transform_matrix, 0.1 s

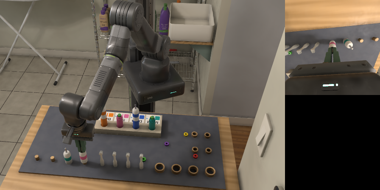R 474 -464 97, 0 0 -100, -43 -90 0, 4. Base. Camera 1273 -495 1026, -72 25 -65, 33 94 0
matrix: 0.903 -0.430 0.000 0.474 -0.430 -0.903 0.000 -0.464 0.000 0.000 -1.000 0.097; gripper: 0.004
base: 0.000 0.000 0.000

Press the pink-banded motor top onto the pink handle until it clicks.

matrix: 0.903 -0.430 0.001 0.470 -0.430 -0.903 -0.001 -0.458 0.002 0.001 -1.000 0.137; gripper: 0.000
